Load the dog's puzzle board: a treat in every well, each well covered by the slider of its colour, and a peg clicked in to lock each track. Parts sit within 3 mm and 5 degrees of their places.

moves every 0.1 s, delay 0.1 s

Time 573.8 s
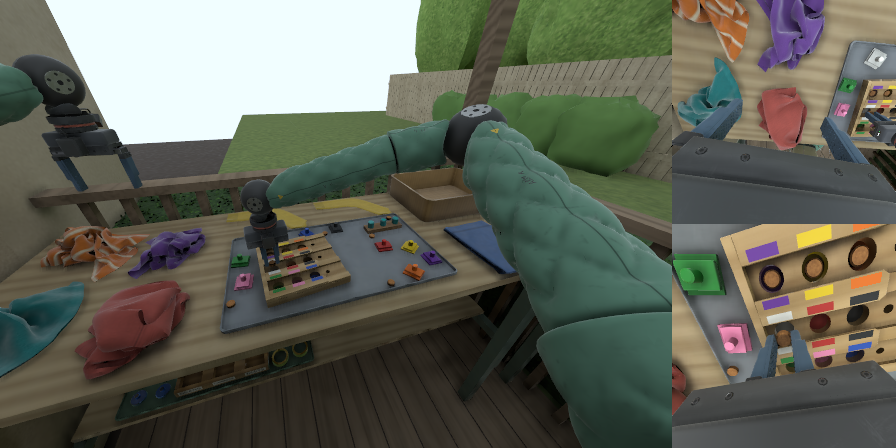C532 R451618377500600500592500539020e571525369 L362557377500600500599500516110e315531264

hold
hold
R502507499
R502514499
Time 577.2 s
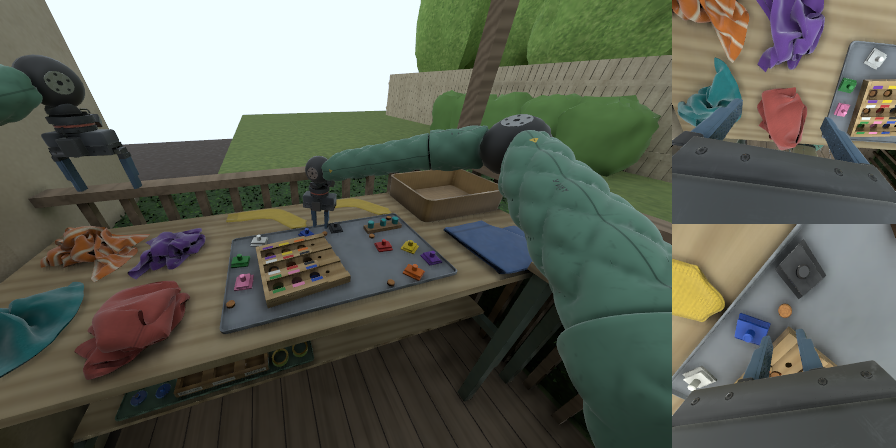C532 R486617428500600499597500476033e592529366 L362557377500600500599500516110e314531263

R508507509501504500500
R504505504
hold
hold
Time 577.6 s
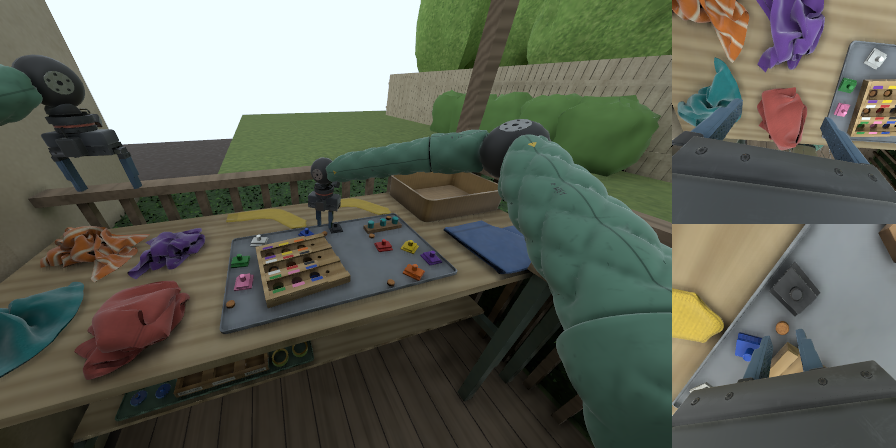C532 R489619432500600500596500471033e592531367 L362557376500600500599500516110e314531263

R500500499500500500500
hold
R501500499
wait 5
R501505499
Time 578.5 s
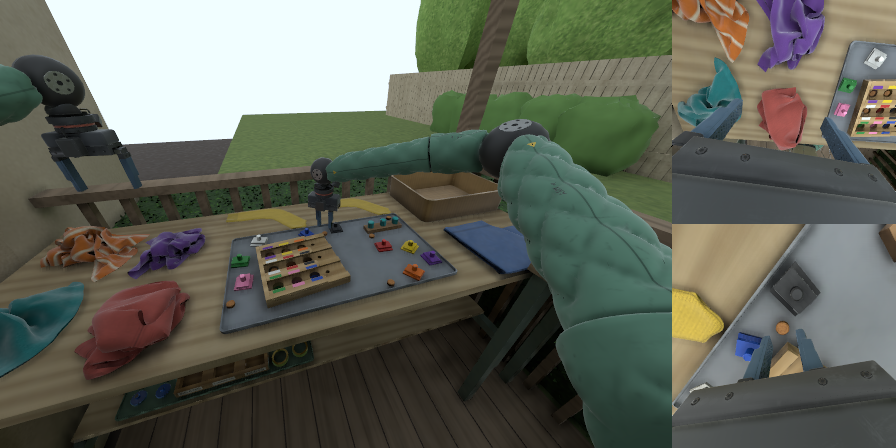C532 R489619432500600500596500471033e592531367 L362557376500600500599500516110e314531263

R500510499
R500516500
R500518500
R500515500
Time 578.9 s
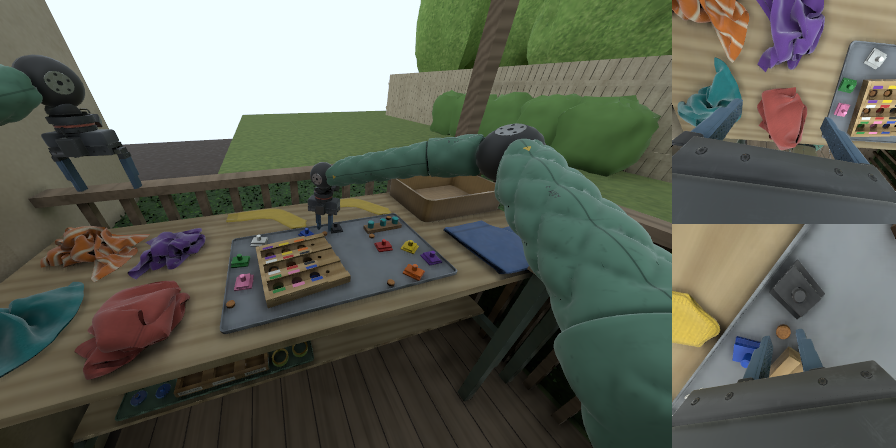C532 R488623432500600500596500471033e592533367 L362557377500600500599500516110e314531263

R501509499
R501505499
hold
hold
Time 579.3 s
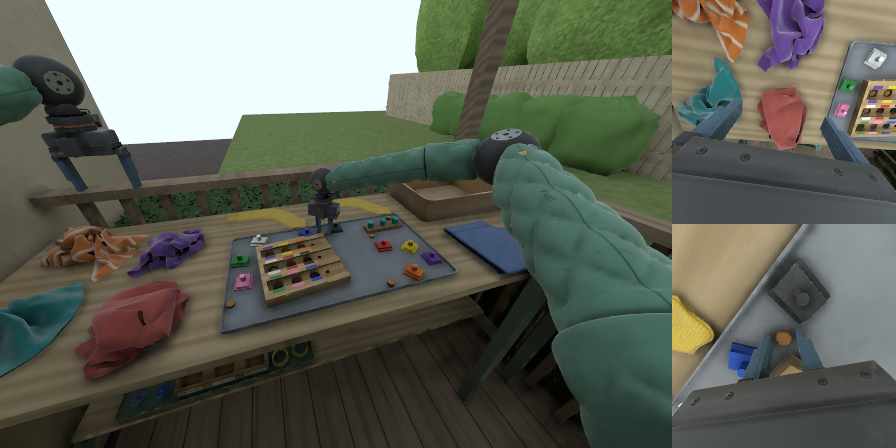C532 R488627432500600500596500471033e591536368 L362557376500600500599500516110e314531263

R501501499500500500487
hold
hold
hold
hold
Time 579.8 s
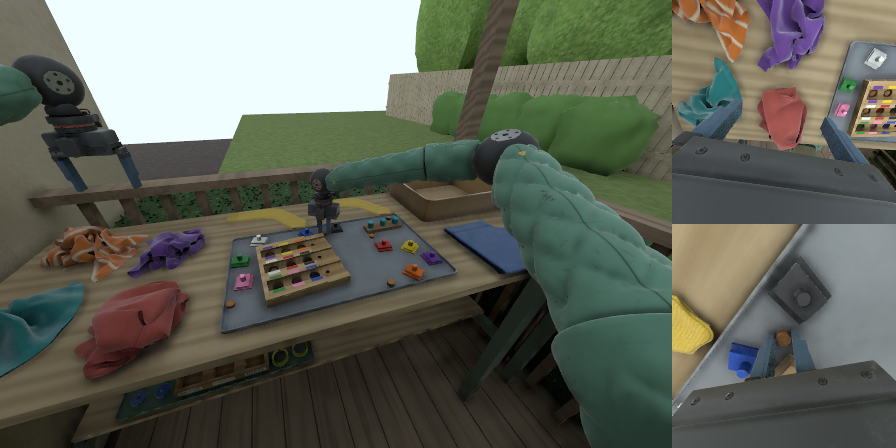C532 R488628432500600500596500471021e591536368 L362557376500600500599500516110e314531263

hold
R501491499e496495500
R500481497500499500500e497491499
R497473490500496500500e500487497
R494471483500493500500
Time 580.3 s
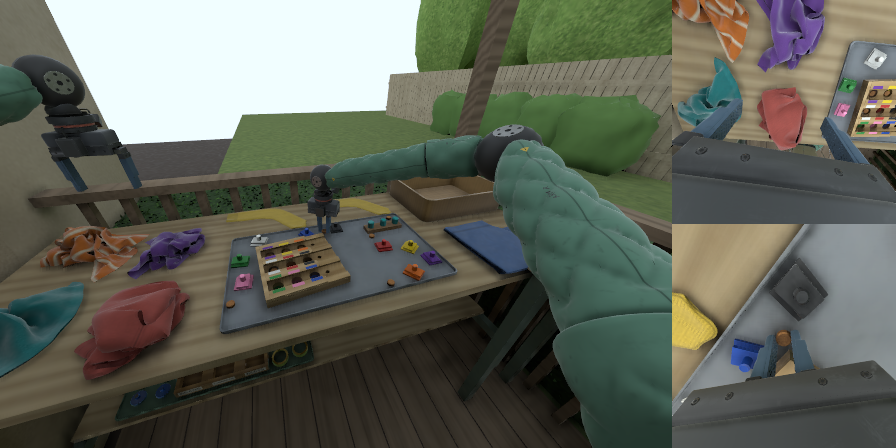C532 R488624432500600500596500471021e591533367 L362557376500600500599500516110e314531263

R489478475500490500500
R485491467500487500500
R481499460500485500500
R479500455500482500500e492496501
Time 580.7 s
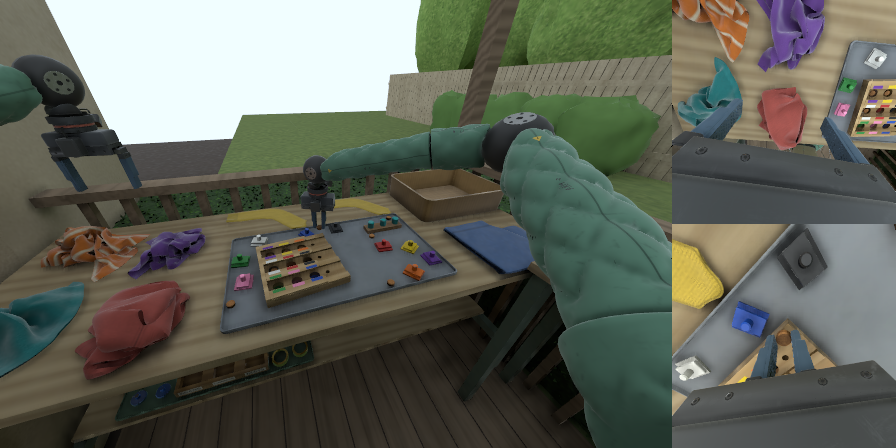C532 R483615421500600500599500486021e592528366 L362557377500600500599500516110e314531263

R478500452500481500500e490495501
R478499453500482500500e489497502
R478500453499482500500e487499503
R480501456499482500500e486499503
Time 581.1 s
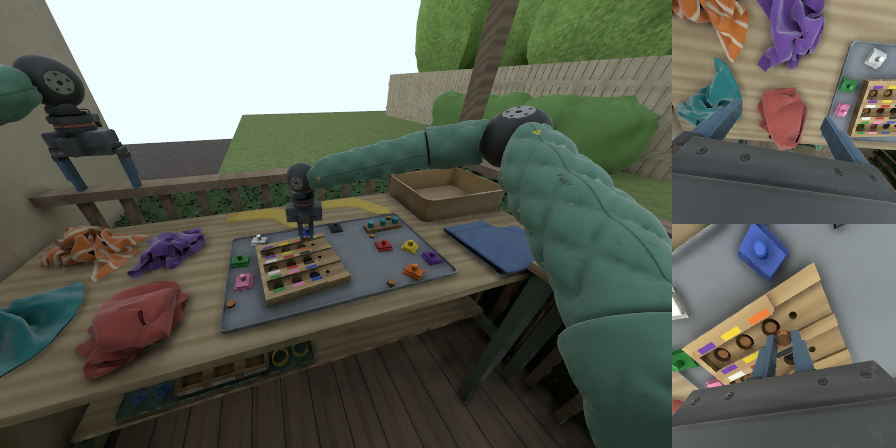C532 R473615402500600501599500513021e590525366 L362557377500600500599500516110e314531263

R483503463500485501500
R487505470500489501500
R492507480499493500500
R496508488499496500500
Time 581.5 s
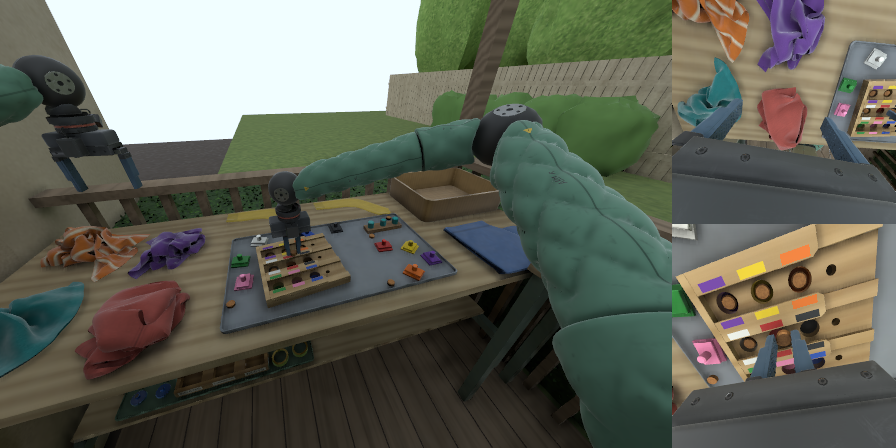C532 R465616385500600501594500535021e585525367 L362557377500600500599500516110e315531264

R498505494500498500500
hold
hold
hold
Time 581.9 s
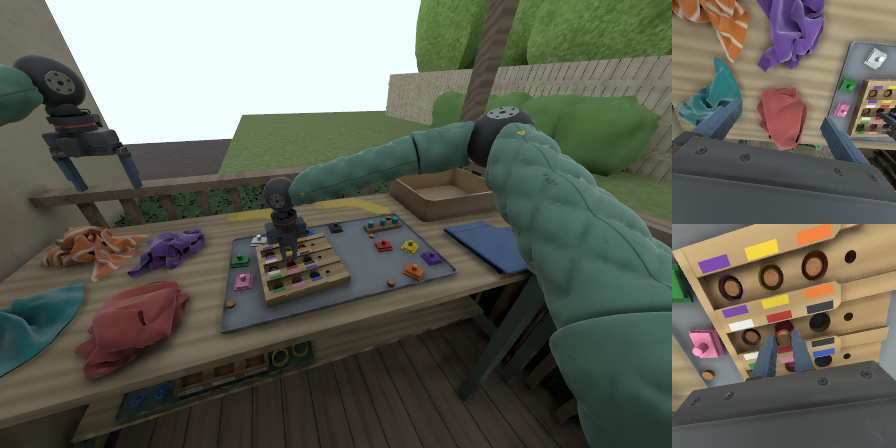C532 R464618382500600500592500539021e583526368 L362557377500600500599500516110e315531263

hold
R501507500
R502513500
R502515499
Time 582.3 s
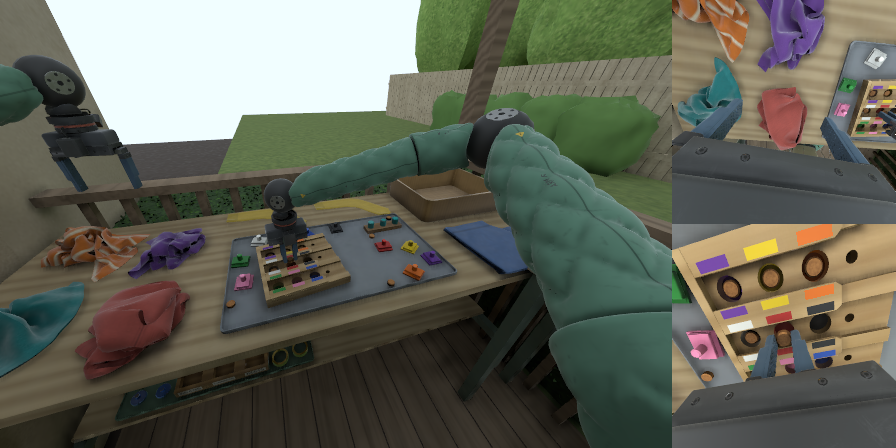C532 R464620382500600500592500539021e583526368 L362557377500600500599500516110e314531264

R501512499
R501508499
Re496501501
hold
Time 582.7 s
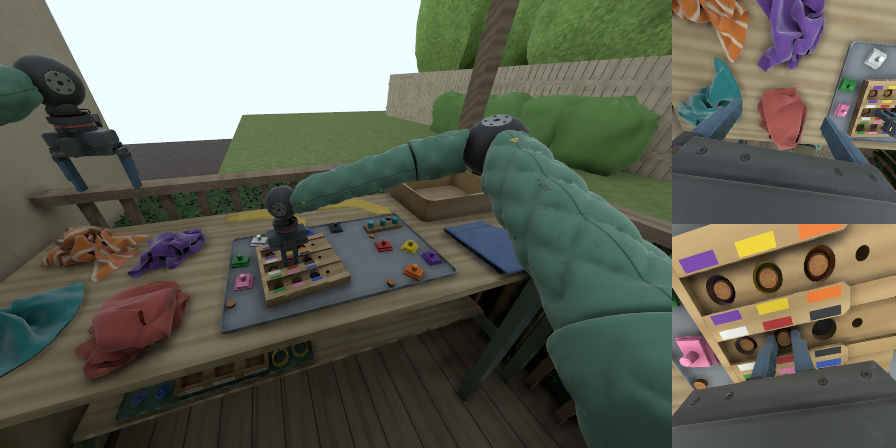C532 R464624382500600500592500539021e583529369 L362557377500600500599500516110e315531263

R501500499500500500505
hold
hold
hold
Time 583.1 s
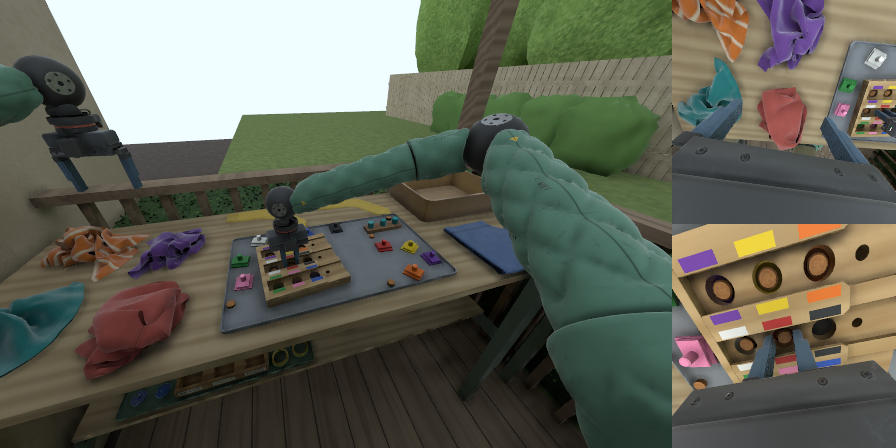C532 R464624382500600500592500539026e583529369 L362557377500600500599500516110e314531263

hold
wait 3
R502499500
R502498500500500501474
R502499499
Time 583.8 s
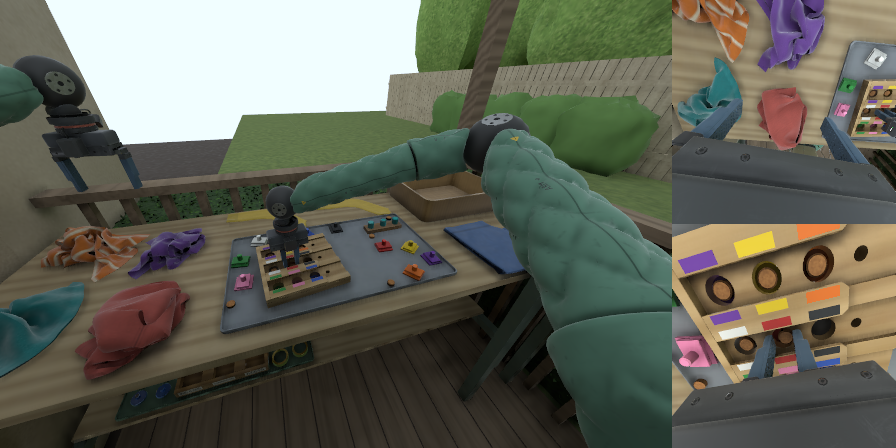C532 R464624383500600500592500539026e583528368 L362557377500600500599500516110e315531263

hold
hold
hold
R501503499
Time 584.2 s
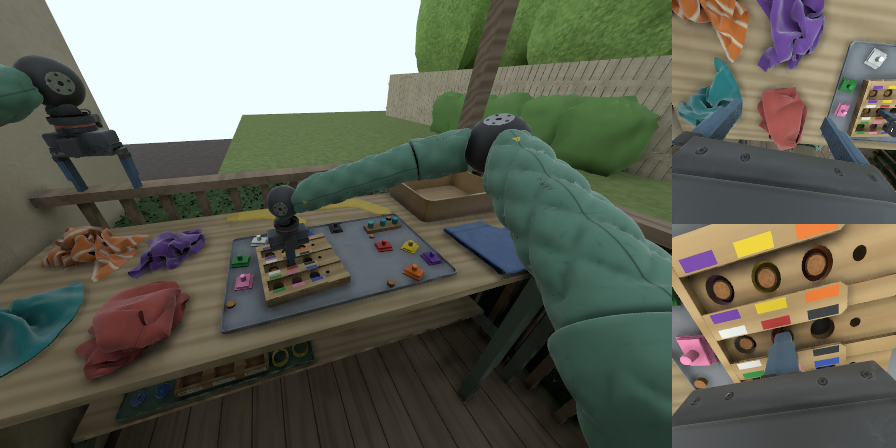C532 R464623382500600500592501539000e584529368 L362557377500600500599500516110e314531263

R501505499
R501504499
R501502500
R499501500
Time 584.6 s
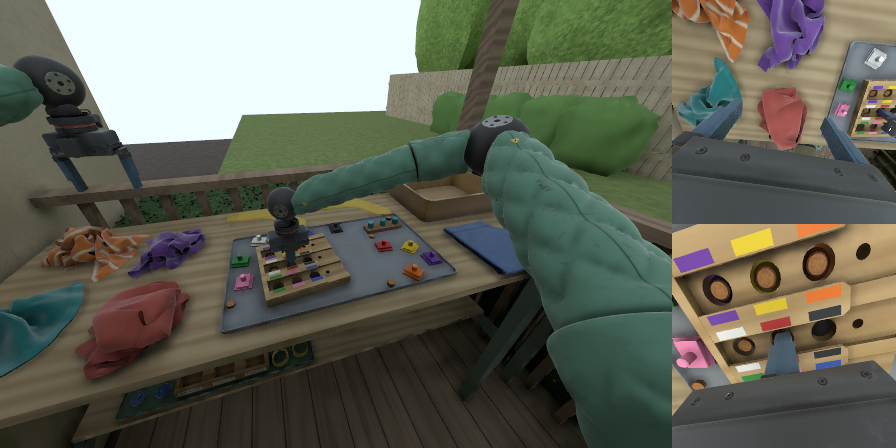C532 R464625382500600500592500539000e583529369 L362557377500600500599500516110e314531263

R498501500
R498501500
hold
R500497499
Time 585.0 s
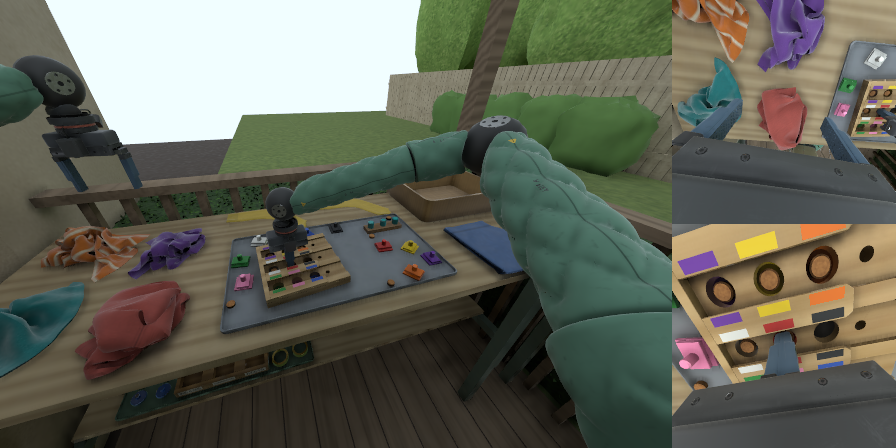C532 R463625383500600500592500539000e582530369 L362557377500600500599500516110e314531263

R501494499500500500534
R501495499
hold
hold
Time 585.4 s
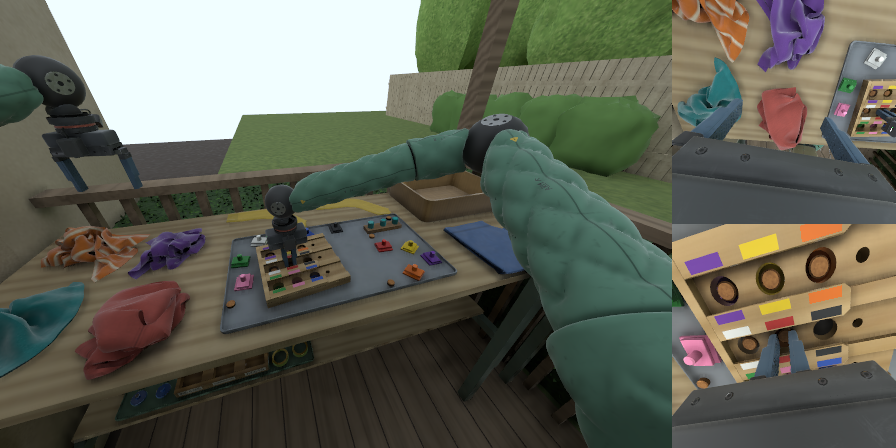C532 R463623383500600500592500539025e583529369 L362557377500600500599500516110e314531263

hold
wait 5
R506491499
R512483497
R521483495e518489493
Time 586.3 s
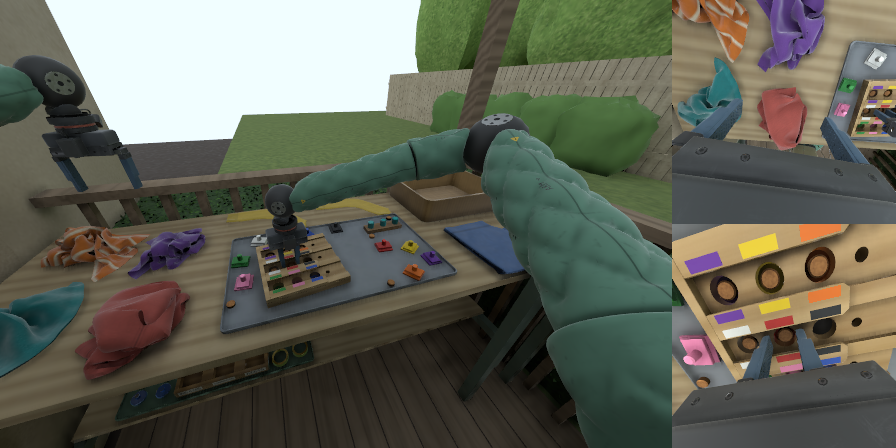C532 R464622382500600500592500539034e584528368 L362557377500600500599500516110e315531263

R531488493500501500500
R541493492
R550498490500502500500e545499486
R553501489e547499483
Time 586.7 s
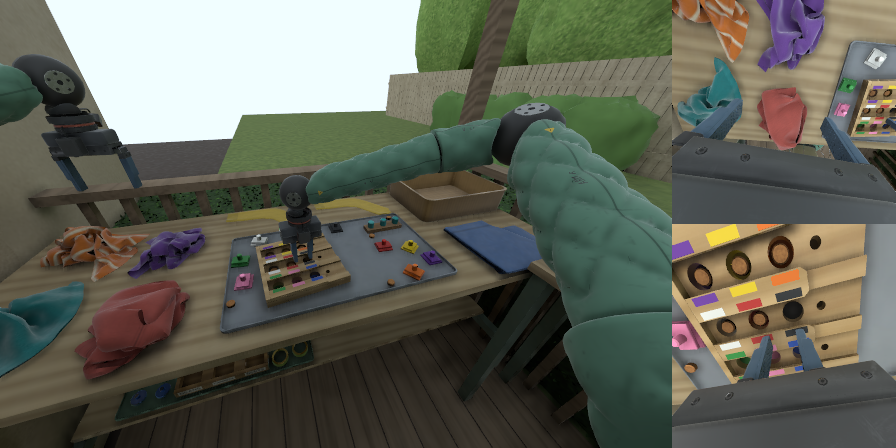C532 R477616380500600500593500538034e597524364 L362557377500600500599500516110e315531264

R554500489500502500500e548502481
R556501489e550504478
R556500489500502499500e549505476
R554500489e548506474
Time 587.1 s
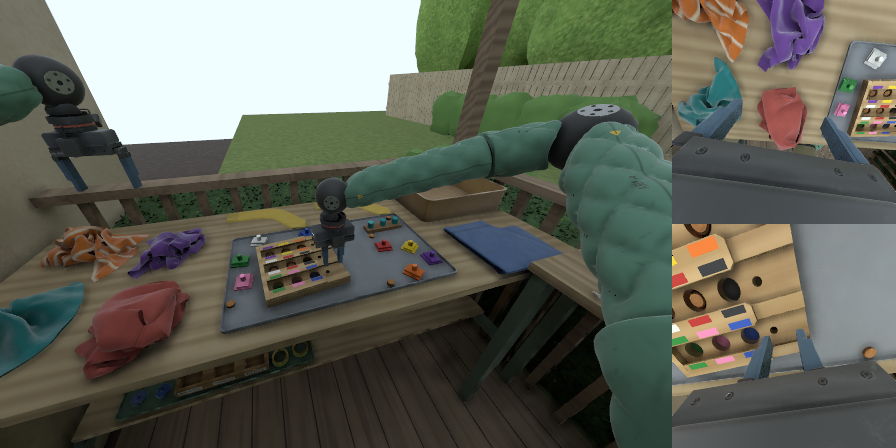C532 R497616376499600500593501536034e619524355 L362557377500600500599500516110e314531263

R554501489500502500500e549507470
R554501489e547510468
R551501489499502500500e545510467
R543503491e535509472
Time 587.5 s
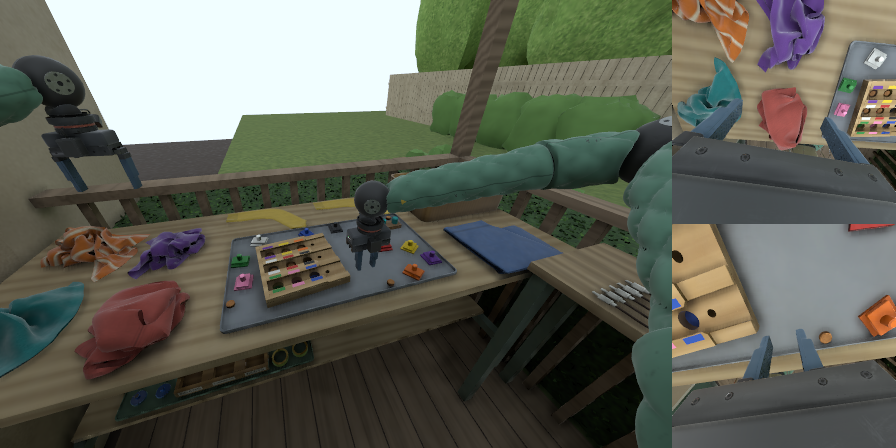C532 R524616371499600501594501533034e642527341 L361557377500600500599500516110e314531264

R535505493500501499500e528510477
R524507495e516508486
R514508497
R506505499
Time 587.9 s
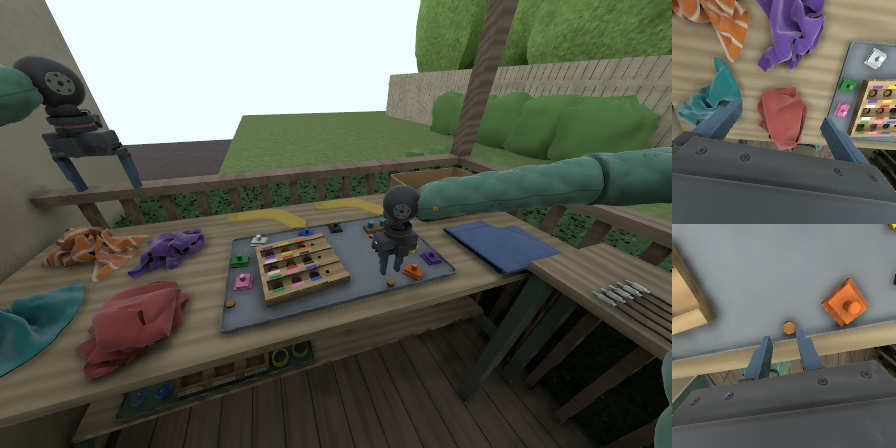C532 R538617368500600500595500531034e655531330 L361557377500600500599500516110e314531264

R502502499
hold
hold
hold
R500505499
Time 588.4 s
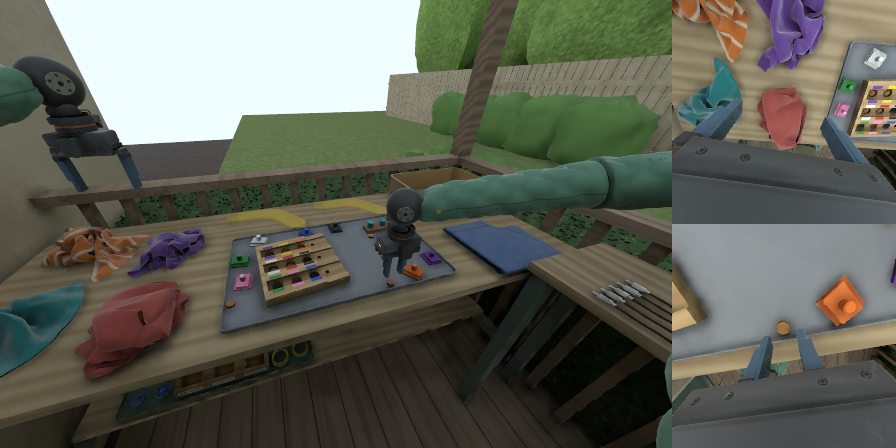C532 R541619368500600500595500531034e656532329 L361557377500600500599500516110e314531264

R500511499
R500516499
R500519499
R500516499
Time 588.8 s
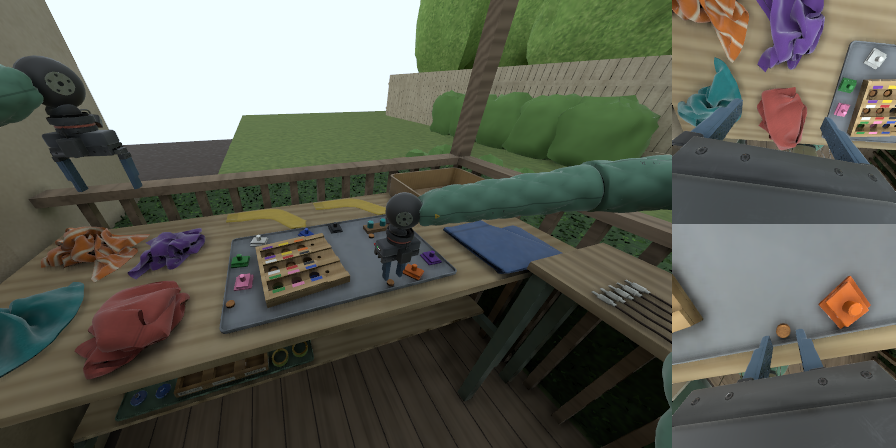C532 R540622368500600500595500531034e655534330 L361557377500600500599500516110e314531264

R501510499
R501505499
hold
R500501500
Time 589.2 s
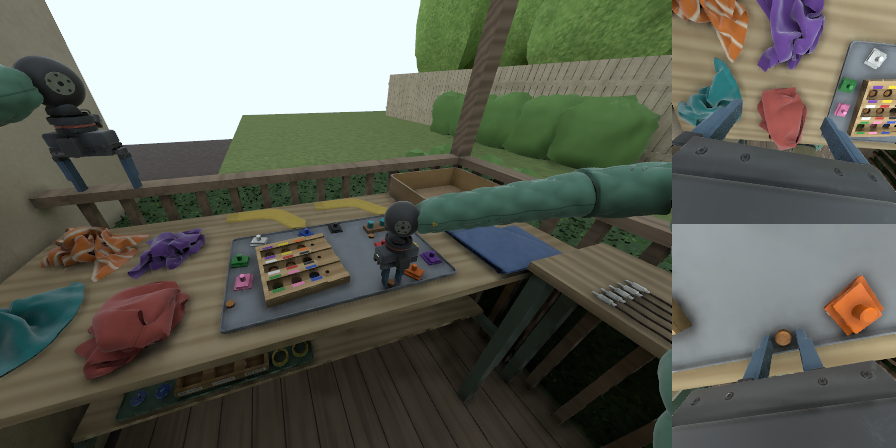C532 R540627368500600500595500531034e655536331 L361557377500600500599500516110e314531264

R500501500500500500487
hold
hold
hold
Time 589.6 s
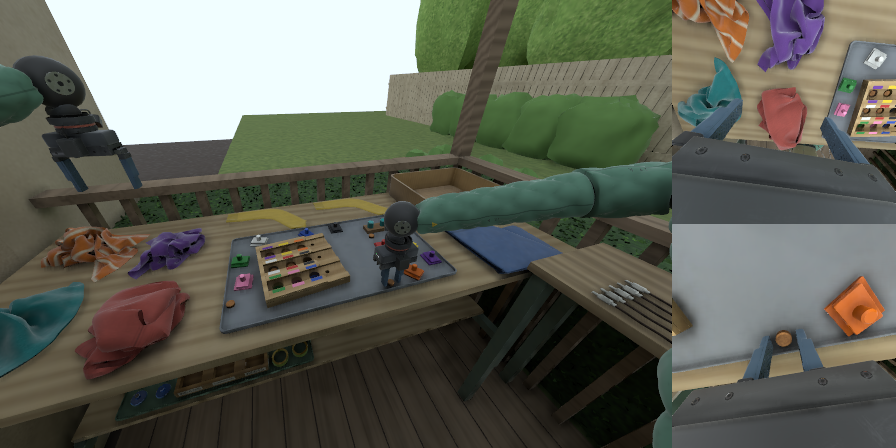C532 R540628368500600500595500531034e655536331 L361557377500600500599500516110e314531264

hold
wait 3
R500492499e498492500
R498482500
R491474502
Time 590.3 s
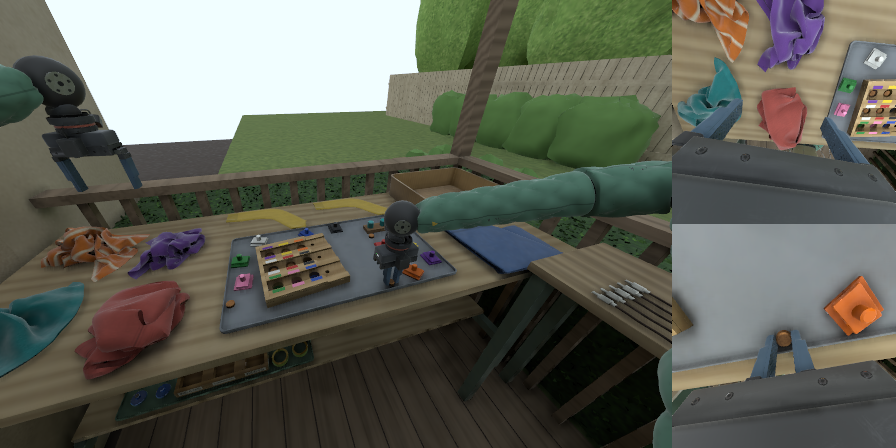C532 R540626368500600500595500531021e655535331 L361557377500600500599500516110e314531264

R484470504
R474479507500499500500
R465491511e467487527
R458499513500498500500e458488532
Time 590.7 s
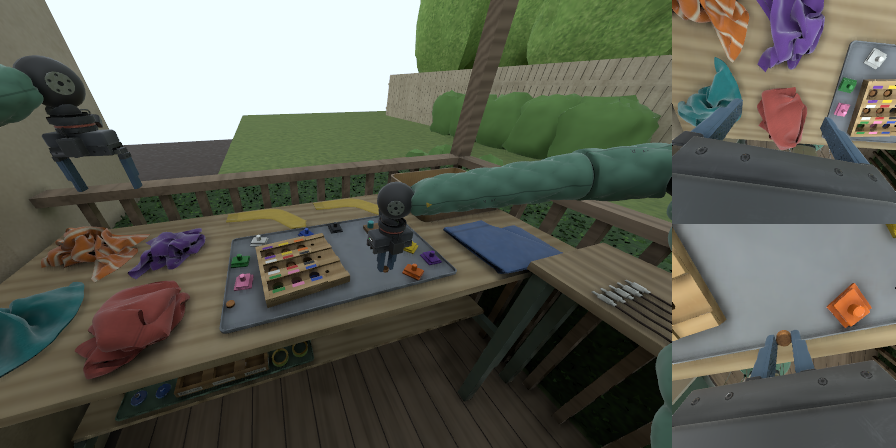C532 R533615370500600500595500532021e650529335 L361557377500600500599500516110e314531264

R453500514e455490533
R451500515500498501500e451496533
R451500515e452497530
R451500514501498500500e451498528
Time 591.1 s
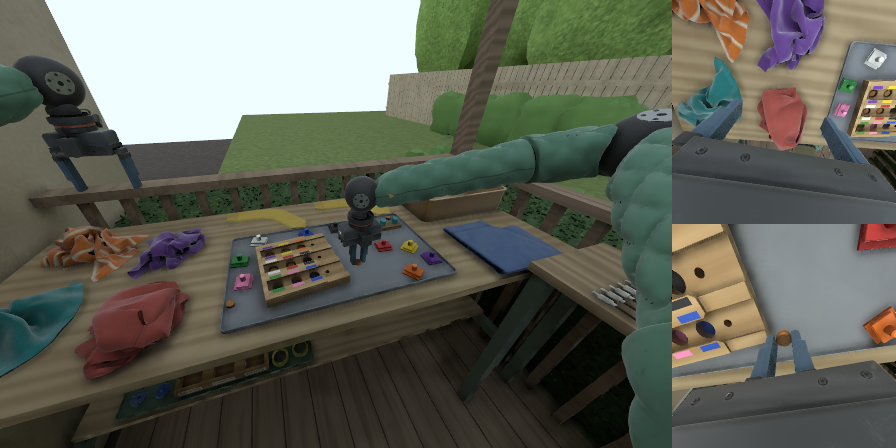C532 R513615377500600500594500534021e630525348 L361557377500600500599500516110e314531264

R452500514501498500500e451499525
R452501515500498501500e450501523
R455501515500498501500e456501519
R462502512
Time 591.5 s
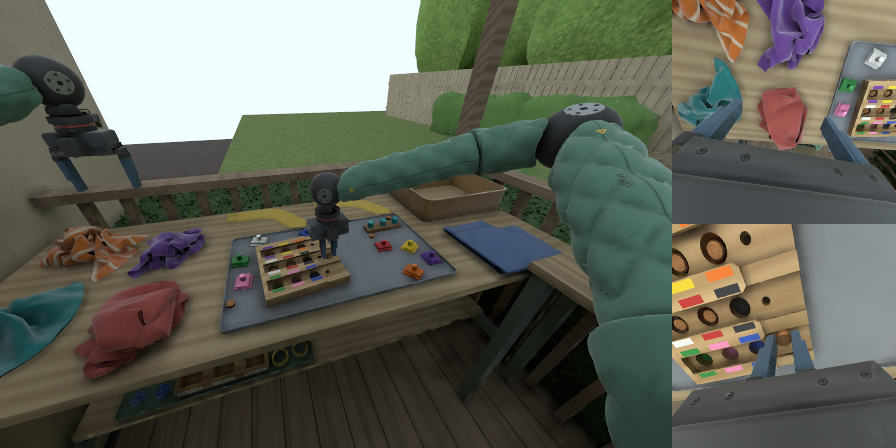C532 R491614383500600500593500537021e609523359 L361557377500600500599500516110e314531264

R472505508501499500500
R481507505
R489507503500499501500
R496505501
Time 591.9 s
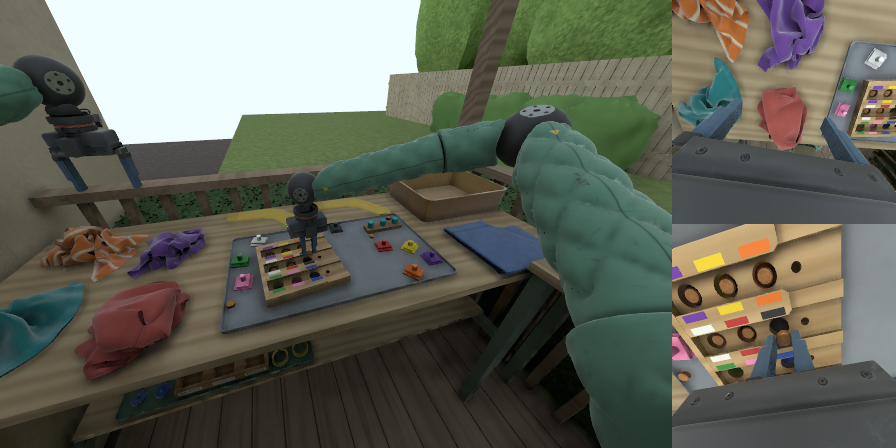C532 R478616387501600500592499538021e596525364 L362557377500600500599500516110e314531263

hold
hold
R501500499
hold
hold
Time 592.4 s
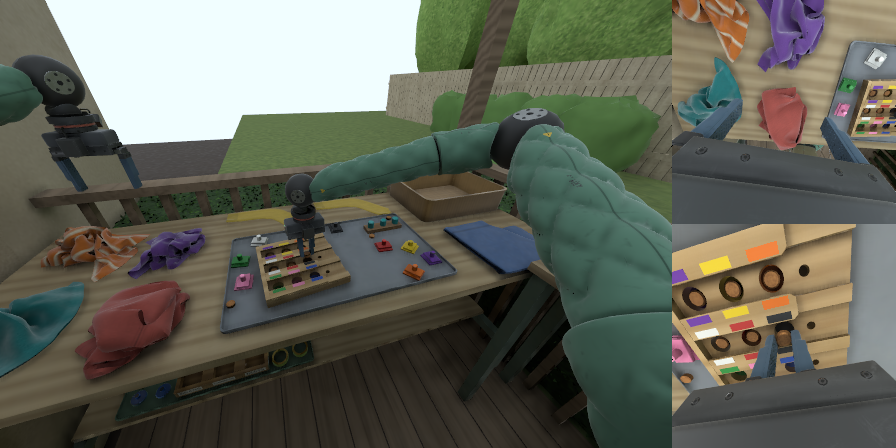C532 R476617388500600500592500539021e595526365 L362557377500600500599500516110e314531263

hold
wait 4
R502507499501500500500
R502514499
R502515499
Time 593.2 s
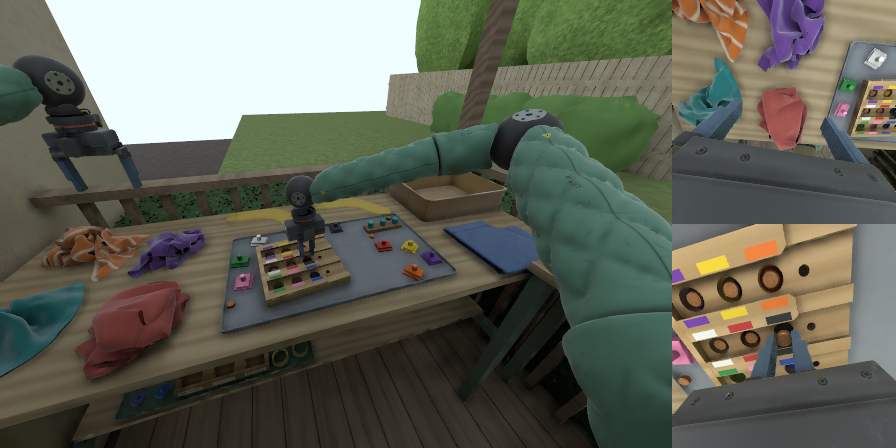C532 R476620388500600500592500539021e595526365 L362557377500600500599500516110e314531263

R501512500
R501507499
R501503499
hold
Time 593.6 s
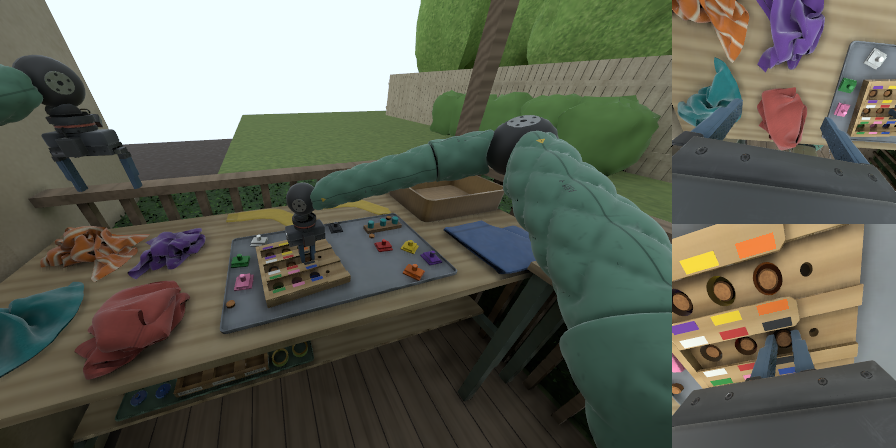C532 R476624388500600500592500539021e594529366 L362557377500600500599500516110e314531263

R501501499500500500505
hold
hold
hold
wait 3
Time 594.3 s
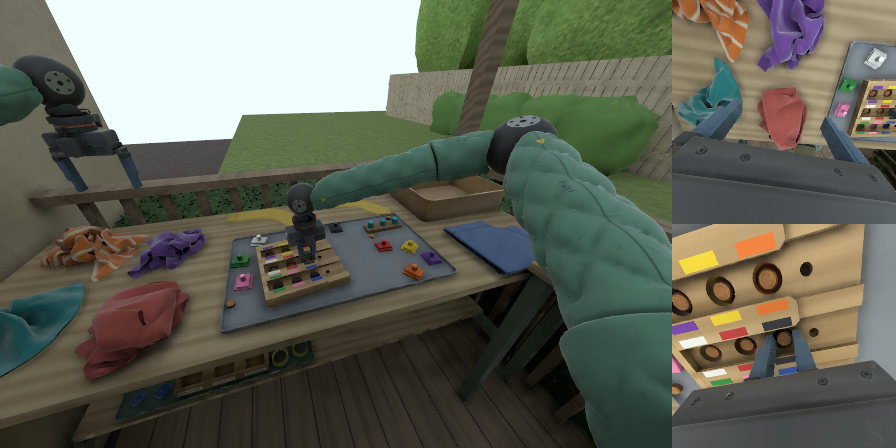C532 R476624388500600500592500539026e594529366 L362557377500600500599500516110e314531263

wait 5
R500499499
R499498499500500500474
Re495499501
hold
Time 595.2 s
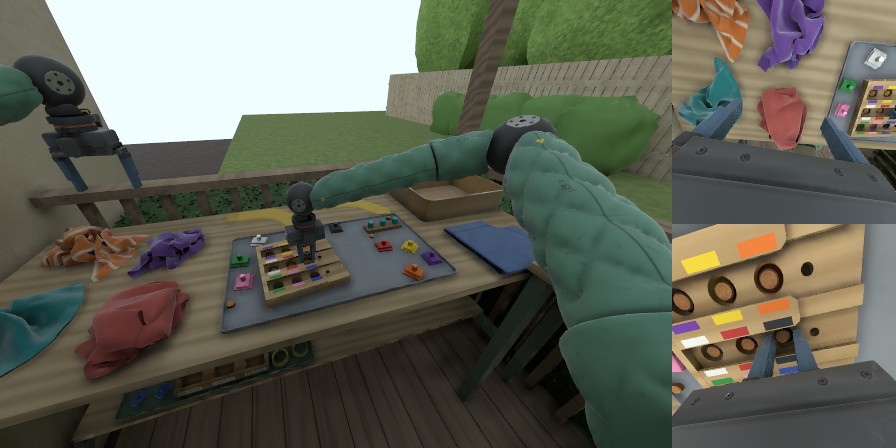C532 R476623388500600500592500539026e594529366 L362557377500600500599500516110e314531263

hold
hold
R501503499
R501505499
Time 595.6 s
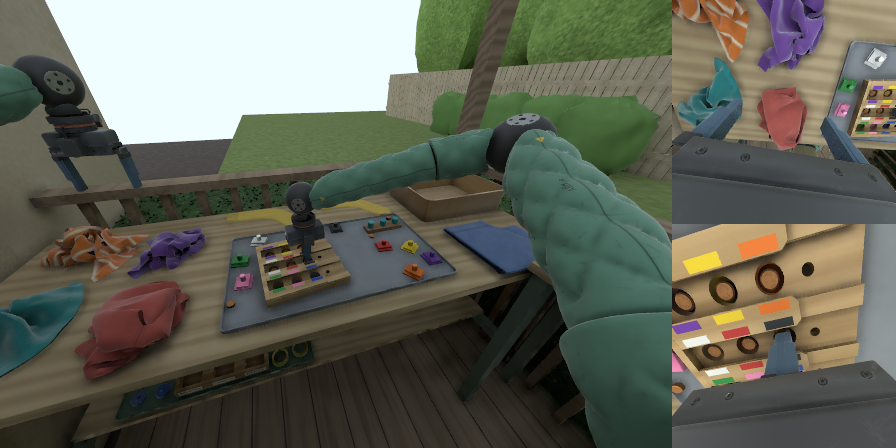C532 R476623388500600500592500539000e594528366 L362557377500600500599500516110e314531263

R501505499
hold
R503501499
R504501499
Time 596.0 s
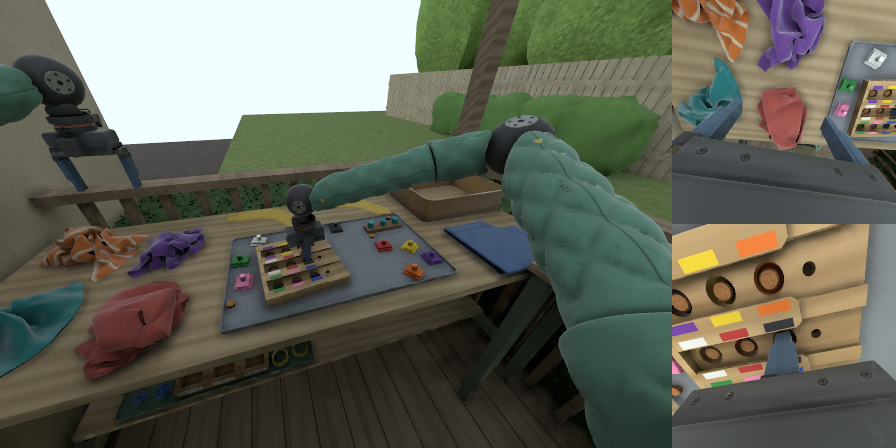C532 R476625388500600500592500539000e594529366 L362557377500600500599500516110e314531263

hold
R502500500
R502497500
R501494499500500500534
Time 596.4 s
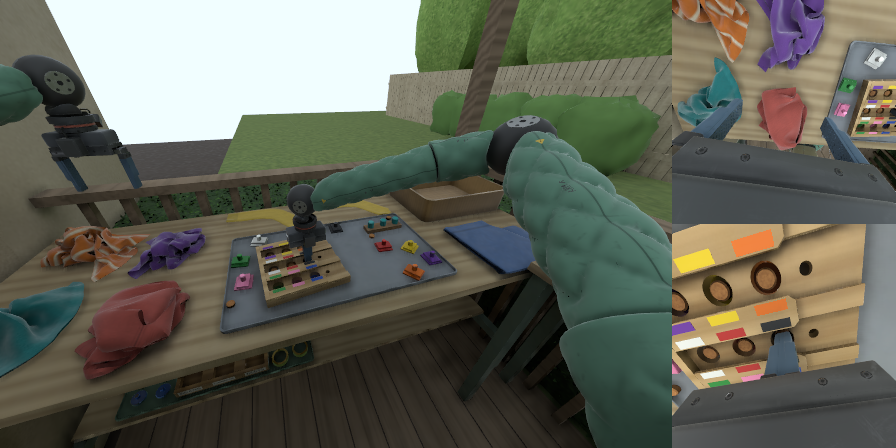C532 R477625388500600500592500539000e594529366 L362557377500600500599500516110e314531263

R501495499
hold
hold
hold
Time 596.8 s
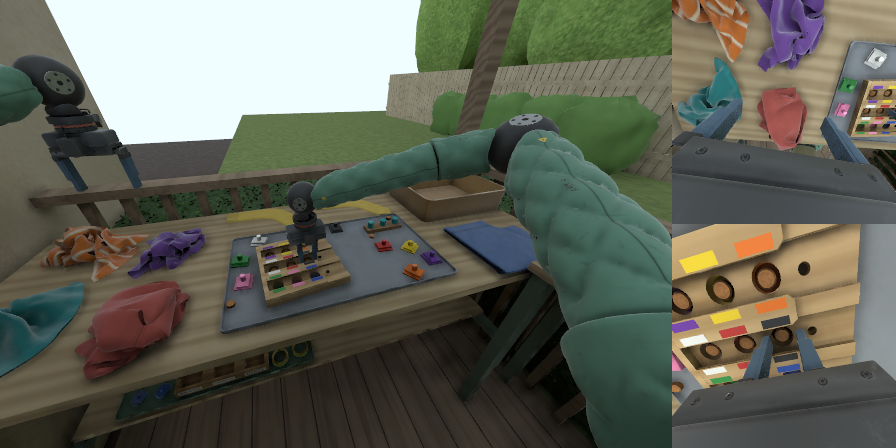C532 R477623388500600500592500539034e595528366 L362557377500600500599500516110e314531263

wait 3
R504492501
R509484504
R516480509500501500500e512491494
R522481514e516493493
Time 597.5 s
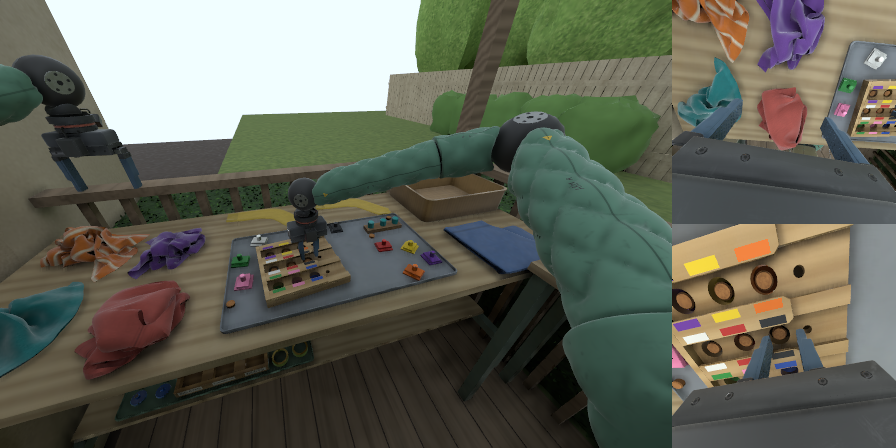C532 R478620388500600500592500539034e597527365 L362557377500600500599500516110e315531263

R529488520500501501500e522498492
R537496525500502501500
R541500527500502500500
R542501527500502499500
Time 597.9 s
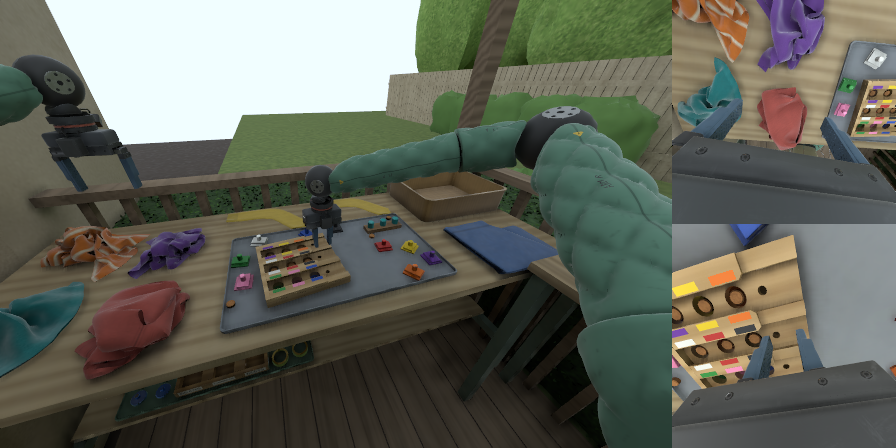C532 R491614398499600500593501537034e607525361 L362557377500600500599500516110e314531264

R542500528e523505491
R542500528501502500500e521504491
R543500529e521506491
R542501528500502500500e519508492
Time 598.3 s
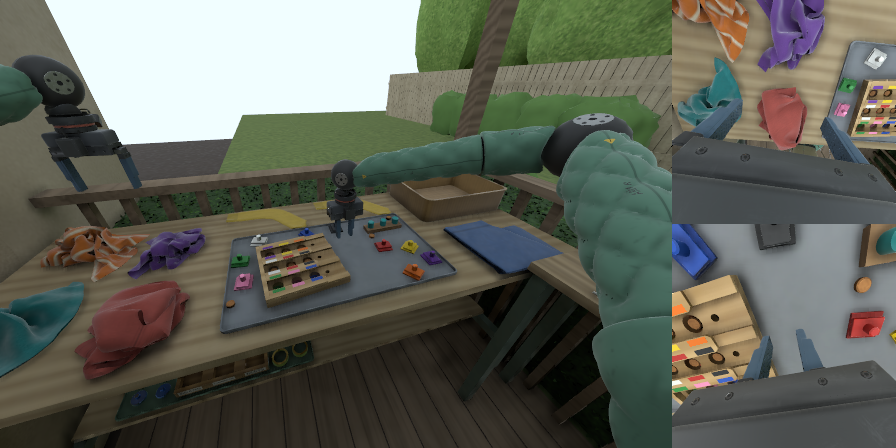C532 R509614410500600500594500534034e619528356 L361557377500600500599500516110e314531263

R541501527500502500500e516507493
R539501525e513506494
R532502521500501500500
R525505516
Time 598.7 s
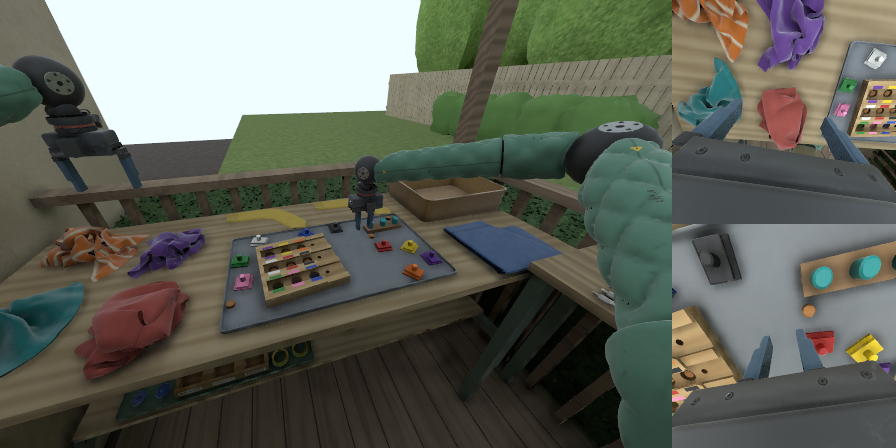C532 R526614422500600500595500533034e627530352 L361557377500600500599500516110e314531263

R517507511501501500500
R511508506
R505505502
hold
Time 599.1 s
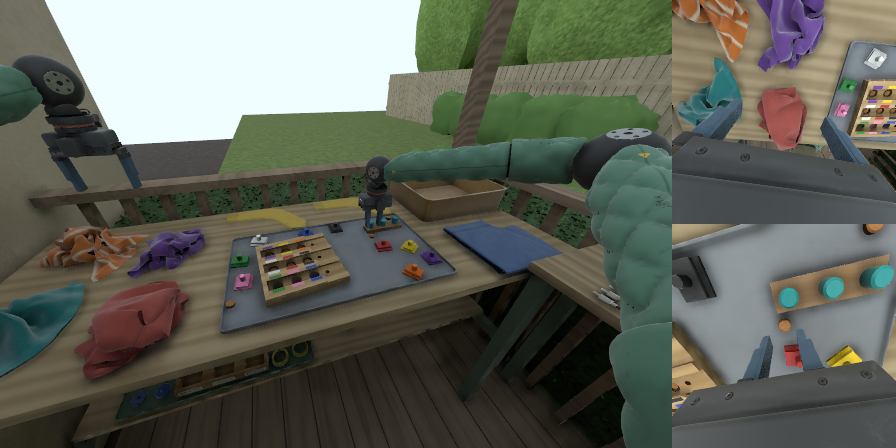C532 R534616428499600500595501531034e631533350 L361557377500600500599500516110e314531263

hold
hold
R501501499
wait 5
R500500499
hold
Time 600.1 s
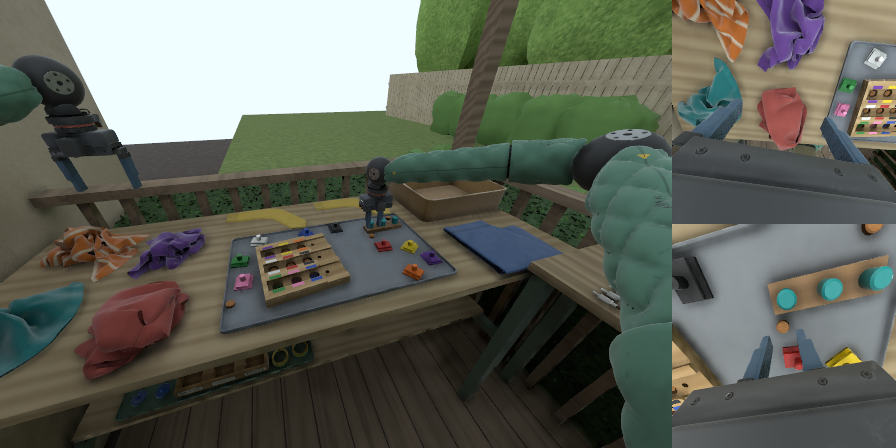C532 R535617428500600500595500531034e631533350 L361557377500600500599500516110e314531263

hold
hold
R500506500500502500500
R500512499500504500500
R500519499500505500500
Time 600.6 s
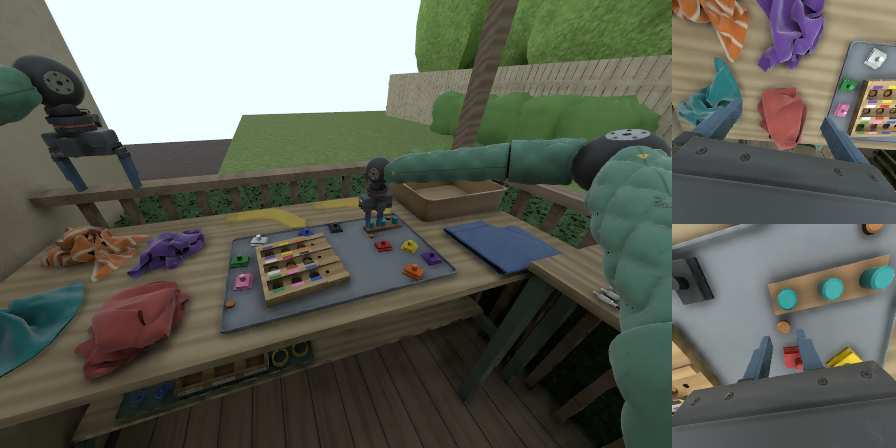C532 R534618428500600500595500530034e630533351 L361557377500600500599500516110e314531263

R500522499500506500500e493507506
R500519499500504500500
R500512499
R501506499
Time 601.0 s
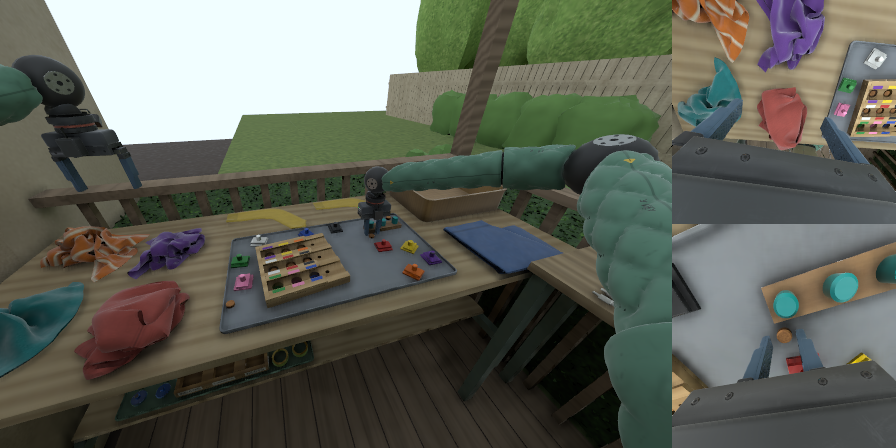C532 R534626428500600500597500523034e629536352 L361557377500600500599500516110e314531263

R501502499
R501501499500500500487
hold
hold
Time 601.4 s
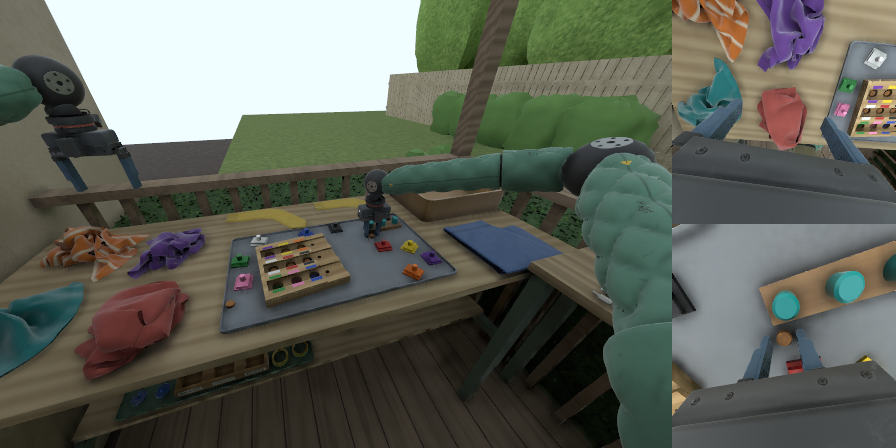C532 R534628428500600500597500523034e629537352 L361557377500600500599500516110e314531263

hold
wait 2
R500491499
R498482497
R493473493
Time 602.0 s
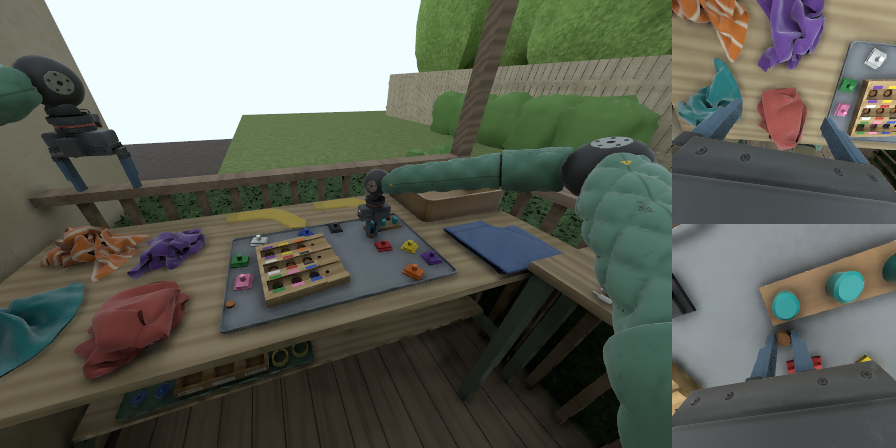C532 R534626428500600500597500523021e629536352 L361557377500600500599500516110e314531263

R488471487
R480479481500499500500e491486502
R474490475500498500500
R468499470500497500500
